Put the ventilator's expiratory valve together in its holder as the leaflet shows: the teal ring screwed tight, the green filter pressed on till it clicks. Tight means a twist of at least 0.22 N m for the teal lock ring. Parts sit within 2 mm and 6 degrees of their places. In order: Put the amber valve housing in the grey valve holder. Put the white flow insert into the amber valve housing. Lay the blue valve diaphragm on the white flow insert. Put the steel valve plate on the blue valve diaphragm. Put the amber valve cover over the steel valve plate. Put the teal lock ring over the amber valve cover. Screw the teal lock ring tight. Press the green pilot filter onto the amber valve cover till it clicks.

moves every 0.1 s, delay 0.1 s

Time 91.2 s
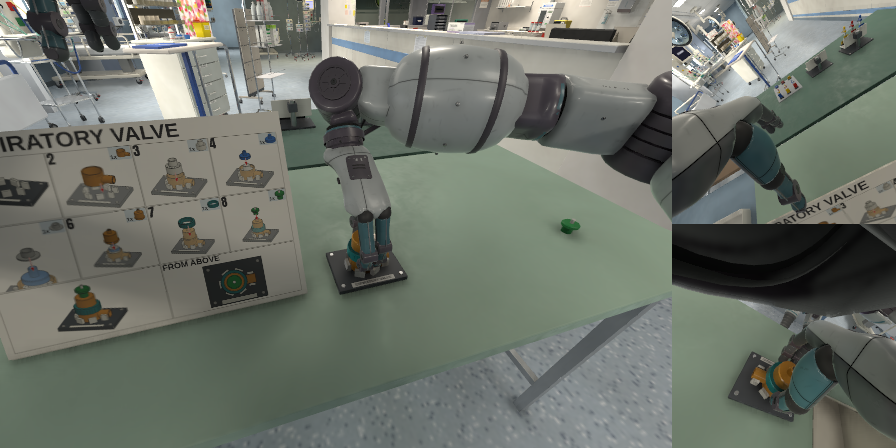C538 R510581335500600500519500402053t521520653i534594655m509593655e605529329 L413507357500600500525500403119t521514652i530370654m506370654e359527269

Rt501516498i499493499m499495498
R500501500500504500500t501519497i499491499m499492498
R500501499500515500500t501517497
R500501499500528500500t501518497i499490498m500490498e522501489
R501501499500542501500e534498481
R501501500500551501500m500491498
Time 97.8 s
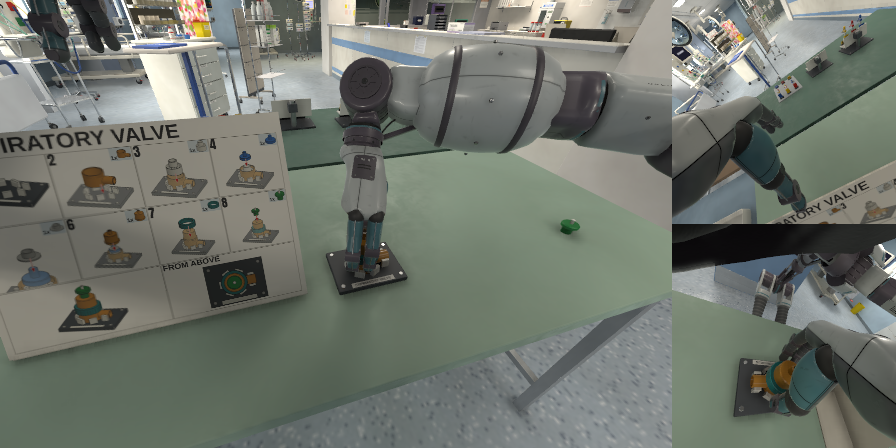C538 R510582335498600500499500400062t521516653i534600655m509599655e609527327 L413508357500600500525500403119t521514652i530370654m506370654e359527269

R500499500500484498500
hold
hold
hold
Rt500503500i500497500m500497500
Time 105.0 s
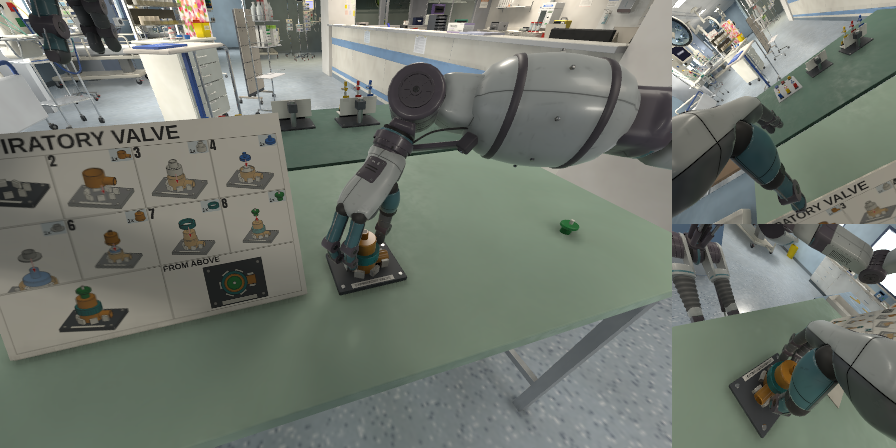C538 R511582335499600501440500420063t521516653i534599655m509600654e626530316 L413508357500600500525500403119t521514652i530370654m506370654e359527269

R498499500499444498500e448493533
R498499500499448498500e452489527
R499499499500459498500
R499500499500473498500
R500500500500487498500
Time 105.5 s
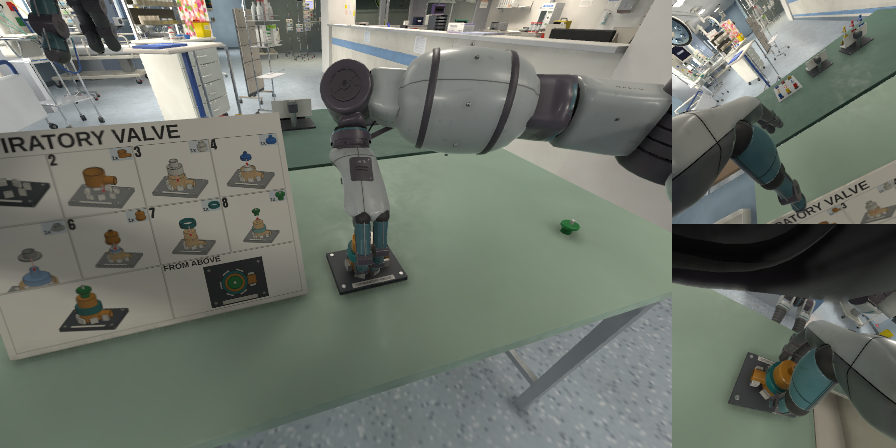C538 R510582335499600500515500401063t521516653i534599655m509600654e607529328 L413508357500600500525500403119t521514652i530370654m506370654e359527269

hold
hold
hold
Rt500504500i500497500m500497501
Rt500506500i500495500m500496500
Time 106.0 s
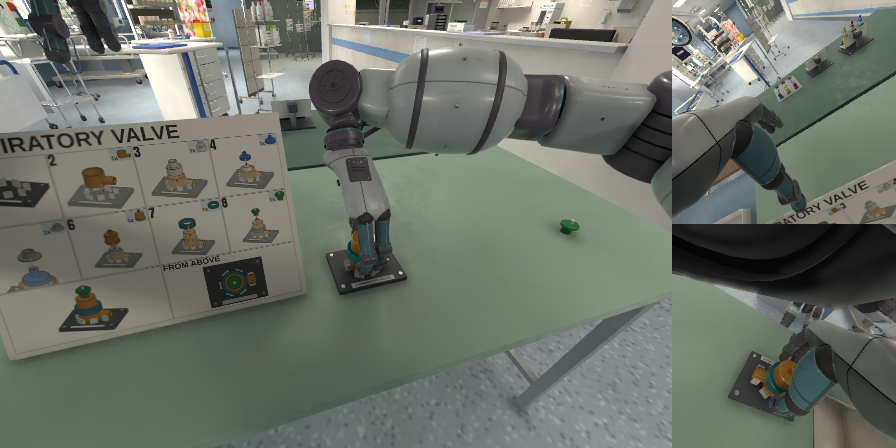C538 R510582335500600500519500402062t521517653i534599655m509600654e605528329 L413508357500600500525500403119t521514652i530370654m506370654e359527269

Ri500495500m500495500
Rt500504500i500495500m500495500
Rt500499500i500499500m500495500
Rm501500500
Rt500506499i499497499m500498499
Rt501514498i499493499m500496499
Rt501519497i499491499m500492498
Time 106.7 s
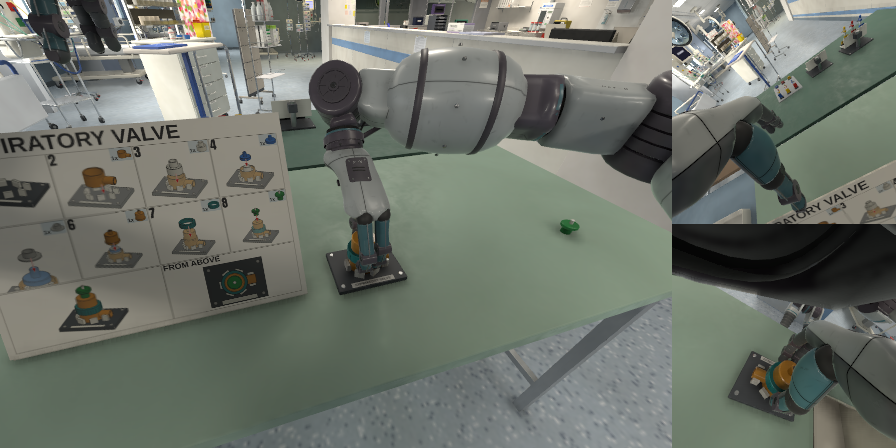C538 R510582335500600500519500402051t521522653i534594654m509594654e605528329 L413508357500600500525500403119t521514652i530370654m506370654e359527269

Ri499491499
R500500499500505500500t501518497i499489498m500491498e504498498
R500501499500515500500e512497494
R501501499500529500500
R501501499500543501500i499490499e537502480
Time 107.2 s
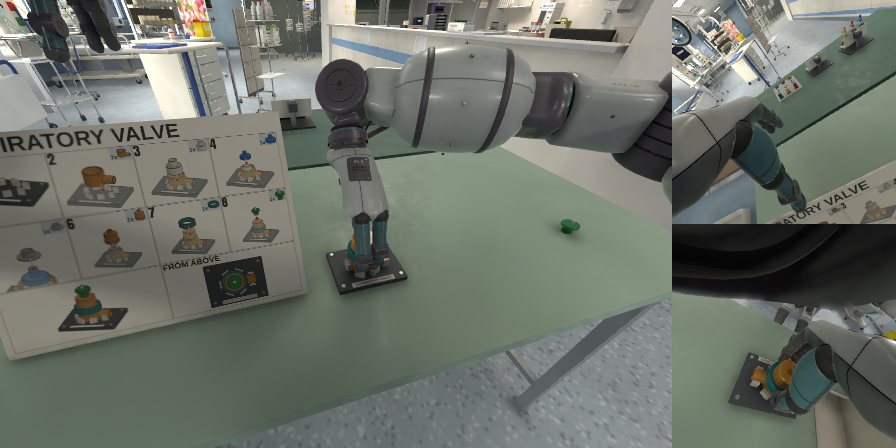C538 R510582334501600500497501400050t521522653i534593654m509593654e610528326 L413507357500600500525500403119t521514652i530370654m506370654e359527269

R501502500500552501500
R501501500500556501500e551501467
R501501500500556501500
R501502500501555502500e547497462
R502502500501552502500
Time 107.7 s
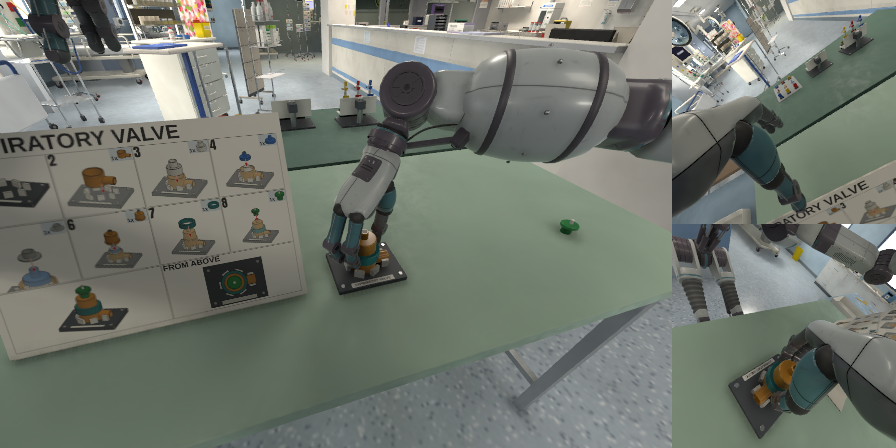C538 R510582335502600500416501446050t520522653i534593655m509592654e632528311 L413508357500600500525500403119t521514652i530370654m506370654e359527269

R501501499501547502500
R501501499501542502500e525497473
R501502499501539501500t504519497
R500501499501538501500
R500501499501537501500e509494488
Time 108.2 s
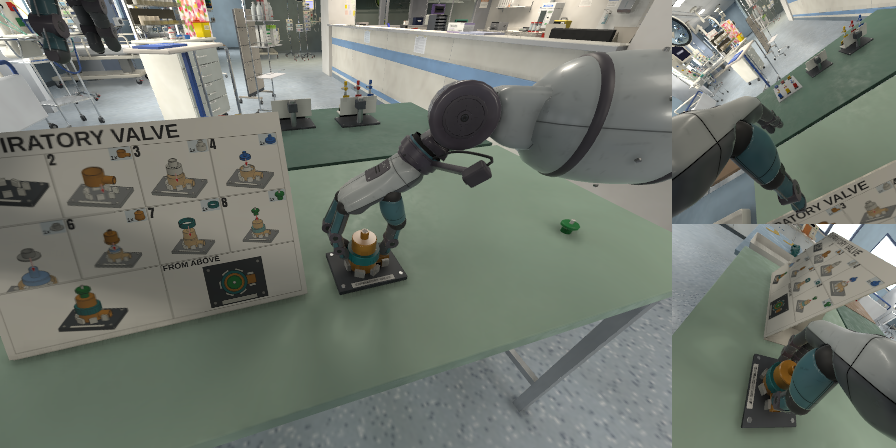C538 R510582335501600499402501520050t520522653i534593655m509592654e644525298 L413508357500600500525500403119t521514652i530370654m506370654e359527269

R500501498501536500500
R500501498501536500500e500505501
R499501499501537500500
R500501500501539500500
R499501499501541499500
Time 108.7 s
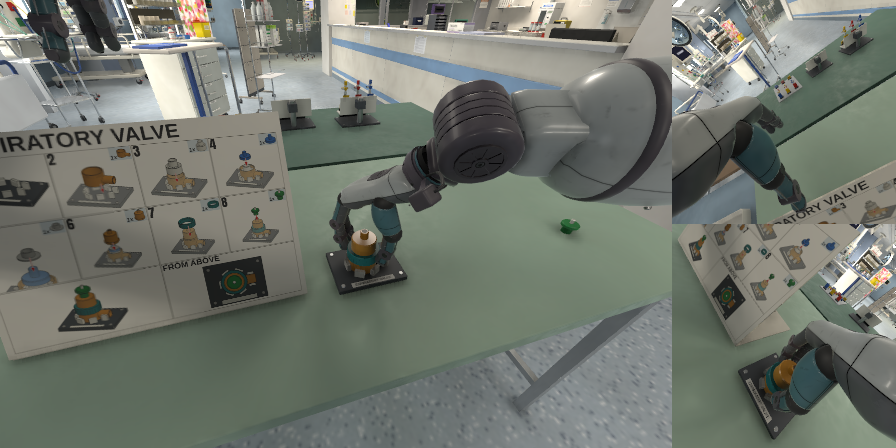C538 R510582334499600499435500576050t521522653i534593655m509593654e643525299 L413507357500600500525500403119t521514652i530370654m506370654e359527269

R498501499501543499500
R498501499501546499500e458483536
R498501499501549499500
R498501499500552498500e438481543
R498501500500554498500
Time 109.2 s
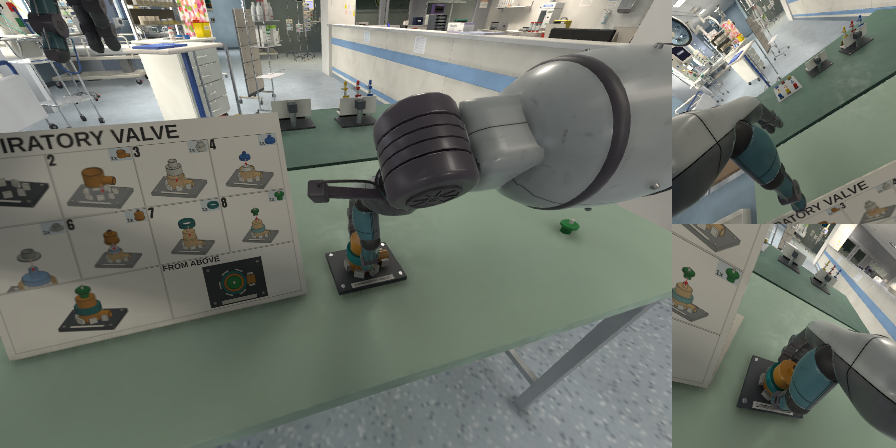C538 R510582334498600499514501599050t520522653i534593655m509593654e623518316 L413508357500600500525500403119t521514652i530370654m506370654e359527269

R497501499500548497500e439479532
R497500499500538497500e450468519
R498500500500524497500e466471509
hold
R499501500500502499500
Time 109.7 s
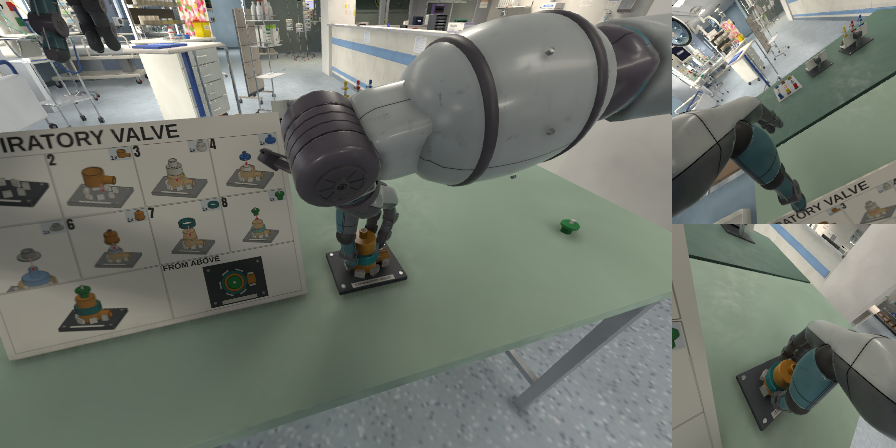C538 R510582334500600500566500575050t520522653i534593655m509593654e604508325 L413507357500600500525500403119t521514652i530370654m506370654e359527269

Rt505518497
Rt504517497
R499500500t502508499i499495499m500496499
Rt499500500i500499500m500500501
Rt499499500i500501500m500501500
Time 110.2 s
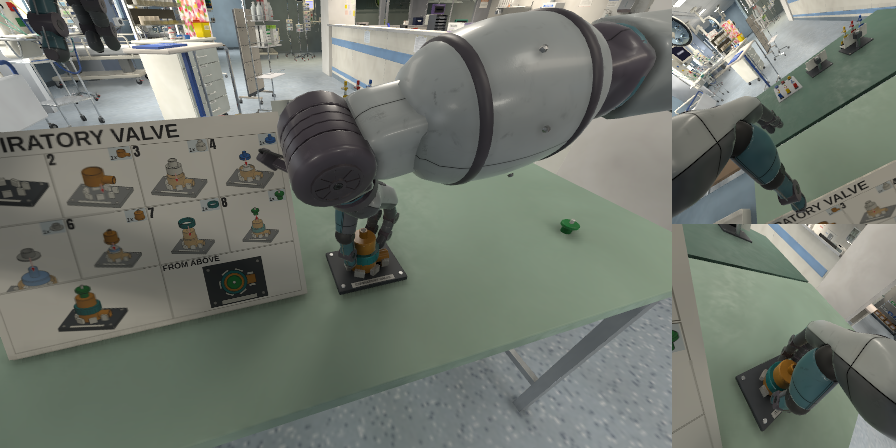C538 R510582334500600500566500575052t520521653i534594655m509594655e603507325 L413507357500600500525500403119t521514652i530370654m506370654e359527269

Rm500501500
Rt500499500i500501500m500501499
Rt500499500i500501500m500501500
R499500500500493500500t501495500i500505500m500504500
R499500500500482500500t501496500m500505500
R500499499500468500500i500503500m500505500e532505485
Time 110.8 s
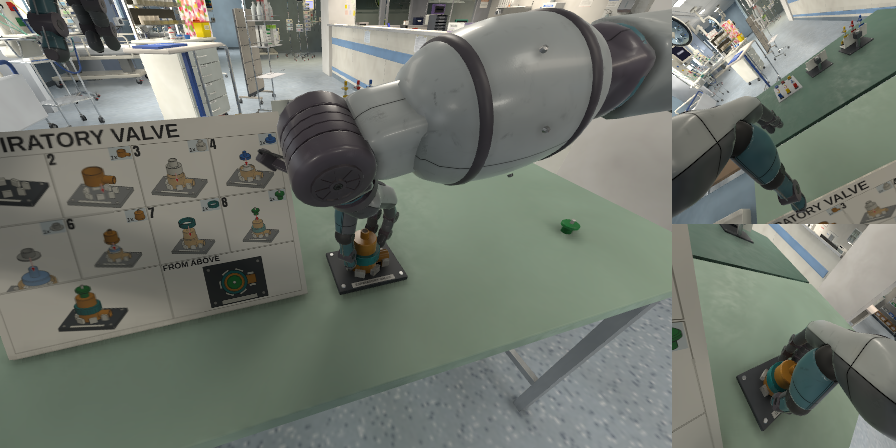C538 R510582334500600500557500582061t520517653i534599655m509599654e606508324 L413508357500600500525500403119t521514652i530370654m506370654e359527269

R502500499499455500500m500501500e550508474
R502500500500448501500t501500500i500499500
R502500500500448501500e562522462
R502500500500451501500
R501500500500454502500e549522462
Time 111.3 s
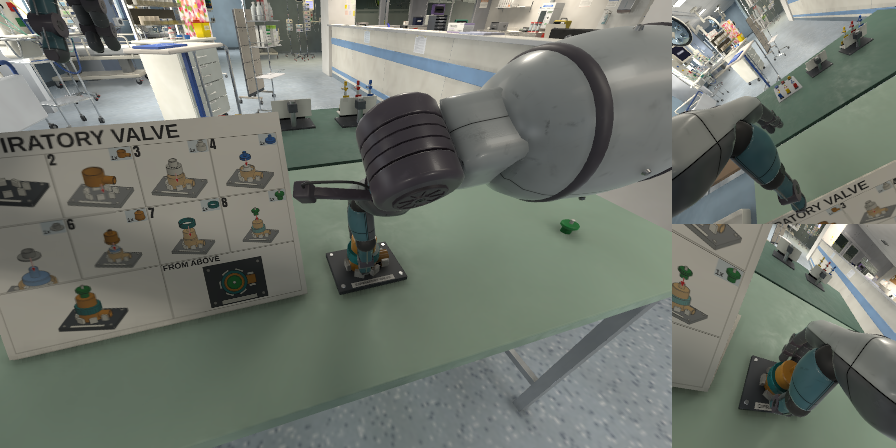C538 R510582334502600500475501597062t521516653i534599655m509600654e631516309 L413507357500600500525500403119t521514652i530370654m506370654e359527269

R501500501499456502500
R502500501499458502500
R502500501499461502500e522513479
R501500501499464502500
R500500501499464502500
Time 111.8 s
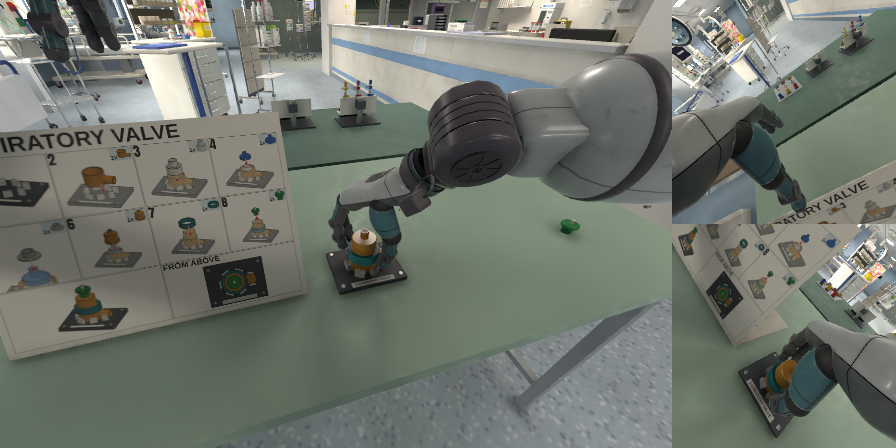C538 R510582334501600501420501560062t521516653i534599655m509600654e644523297 L413507357500600500525500403119t521514652i530370654m506370654e359527269

R500501501499464501500
R500500502499464501500
R500500501499463501500e490512513
R500501501499461500500
R500501501499460500500
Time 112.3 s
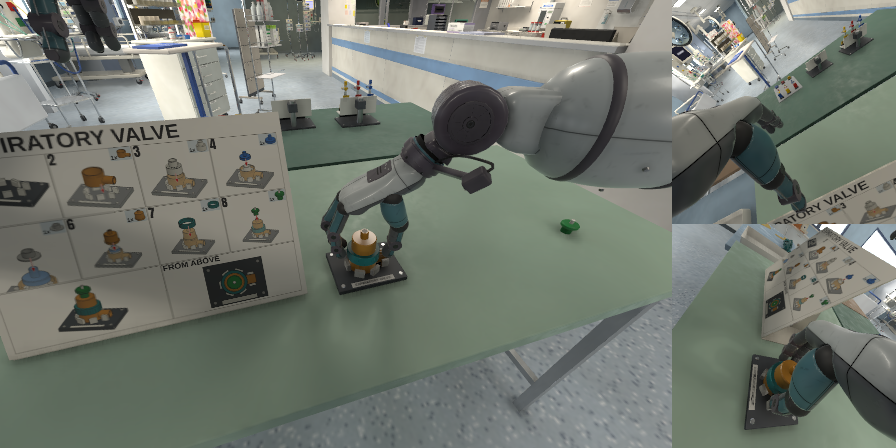C538 R511582334500600501400500491062t521516653i534599655m509600654e642528301 L413508357500600500525500403119t521514652i530370654m506370654e359527269

R499501501498456500500e473505528
R499501500498451499500
R498500500499447499500e457502537
R498499500499445499500
R498499500499444498500e449499536
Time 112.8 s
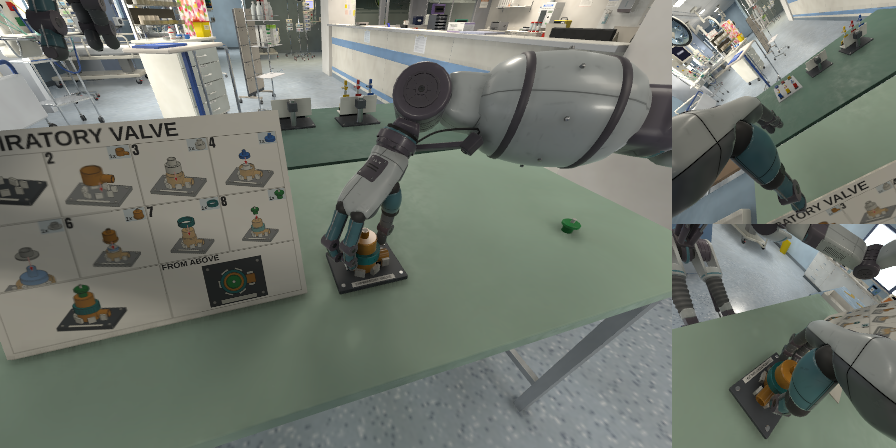C538 R511582334499600501435500424062t521516653i534599655m509600654e625530317 L413507357500600500525500403119t521514652i530370654m506370654e359527269

R498501500499443498500e447493533
R498500500500450498500e455488525
R499499500500461498500
R500499500500476498500
hold
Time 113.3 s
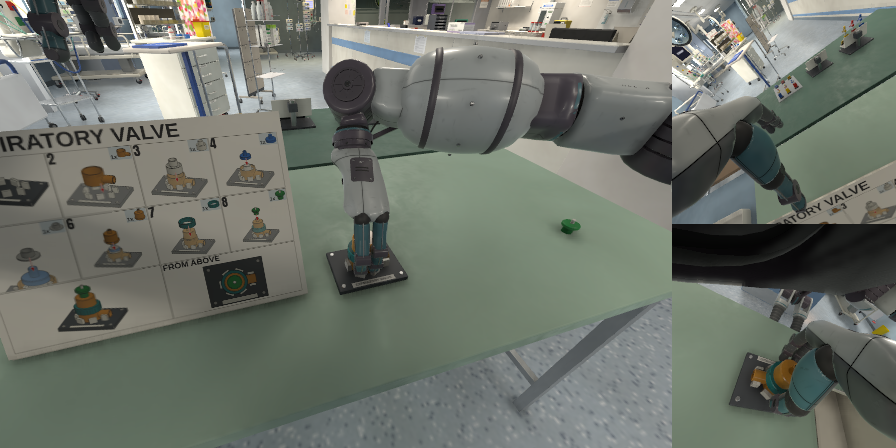C538 R510582335498600500514500401062t521516653i534599655m509600654e606528328 L413507357500600500525500403119t521514652i530370654m506370654e359527269

R500501500500498498500
hold
hold
Rt500504500i500496500m500496500
Rt500505500i500495500m500495500
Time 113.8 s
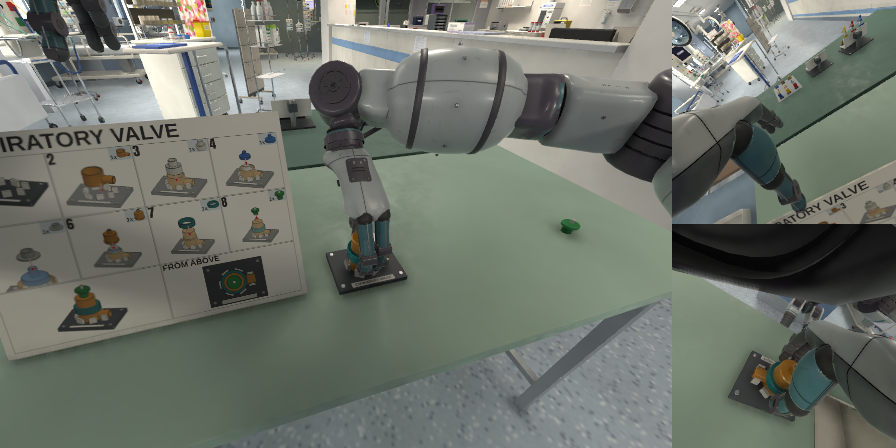C538 R510582335500600500518500402062t521517653i534599655m509600654e605528329 L413507357500600500525500403119t521514652i530370654m506370654e359527269

Rt500505500i500495500
Rt500504500i500494500m500495500
Rt500499500i500499499m500495500
hold
Rt500505499i499496499m500499499
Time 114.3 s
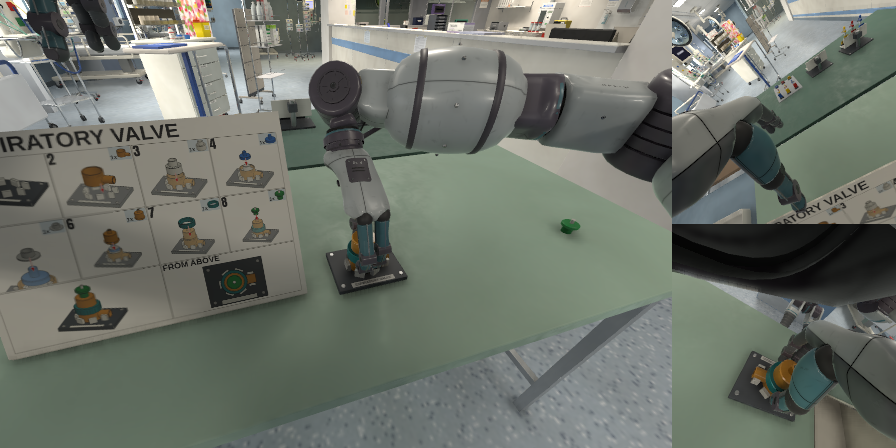C538 R510582335500600500518500402054t522519653i534595654m509593655e605528329 L413507357500600500525500403119t521514652i530370654m506370654e359527269

R500500500t501516498i499491499m500496498
Rt501524496i499487499m500492498
Rt501524496m500490498
R500500500500507500500t502524496i498486498m500489498e506498497
R500501499500518500500m500489497
R501502499500534501500e529500485
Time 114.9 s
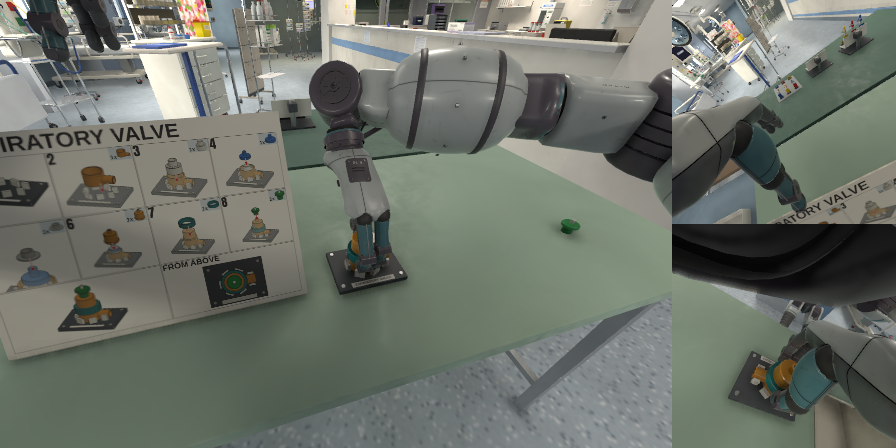C538 R510582335501600500507500400049t521522653i534593655m509592654e608528327 L413507357500600500525500403119t521514652i530370654m506370654e359527269

R501502499500548501500t502524495
R501502500501557501500e551502469
R501502500500559501500e553499464
R501502500500558502500
R501502500500555502500e546500462
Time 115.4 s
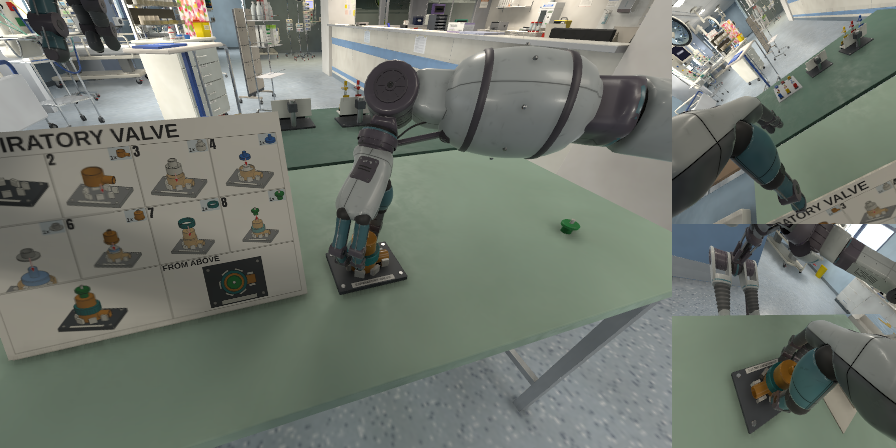C538 R510582335502600500422501437049t521522653i534592655m509591654e630527313 L413508357500600500525500403119t521514652i530370654m506370654e359527269

R502502499501550502500
R501502499501544502500
R501502499501540501500e524496475
R501502499501538501500
R500502499501537501500
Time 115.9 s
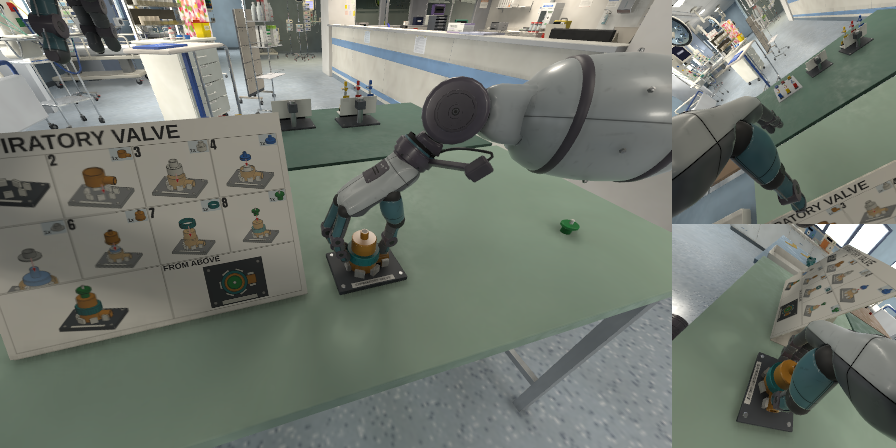C538 R510582335501600500400501505049t520522653i534592655m509592654e643525299 L413508357500600500525500403119t521514652i530370654m506370654e359527269

R500501499501536501500
R500502499501536500500e504502497
R500502498501537500500e497511505
R500501499501539500500e491513513
R499501499501540500500
